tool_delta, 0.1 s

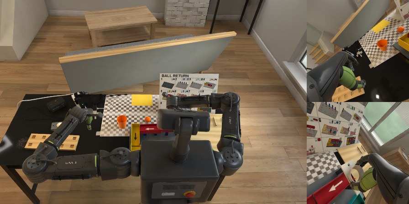R 226 1062 914, 0 100 -1, 86 0 52, 49, tips 15 12 124, 24 75 125, 7 77 125, -10 43 56, -22 42 51. L -307 1015 814, 0 100 1, 4 1 -100, 36, tips 15 -11 124, 15 -82 125, 6 -43 74, -10 -40 66, -21 -39 59. Base. Camera 1247, 3 71 70, 100 -5 0

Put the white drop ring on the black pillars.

R500500503500500500485t501519497i499491498m500490497r500500500l500500500 L500500500500500500501t500500500i500500500m500500500r500500500l500500500 B500500500
